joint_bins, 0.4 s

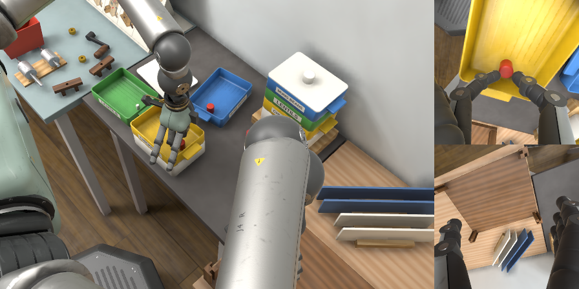R joints 142 50 -132 121 -75 27 63, 448 -291 303, 0 0 -100, 0 100 0, 126, tips 0 -75 145, 23 74 147, 0 74 147, -23 74 147. L joints 100 26 -114 115 -68 0 32, 441 107 104, 0 0 -100, 81 58 0, 15, tips 0 17 145, 23 -101 131, 0 -16 147, -23 -97 134. Torso joints 812. Base. Camera 217 -479 1028, 27 47 -84, 88 -47 2

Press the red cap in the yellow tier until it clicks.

128 128 128 128 128 128 128 255 128 128 128 128 128 128 128 128 128 128 128 128 128 128 128 128 128 128 128 61 128 129 128 128 127 128 128 127 128 128 128 128 128 128 128 128
